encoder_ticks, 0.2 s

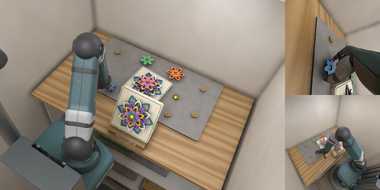R joints -25 37 128 -28 -33, 510 203 30, 29 -22 -93, 63 77 1, 35, tips 15 12 124, 15 80 125, 6 44 74. Torso joints 690. Base. Camera -218 -365 1209, 53 26 -81, 52 -85 7
1764,2473,3504,1729,1674,35,15,12,124,15,80,125,6,44,74,690,0,0,2048

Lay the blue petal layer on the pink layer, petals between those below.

1764,2473,3504,1729,1674,30,15,14,124,15,75,125,6,44,74,690,0,0,2048
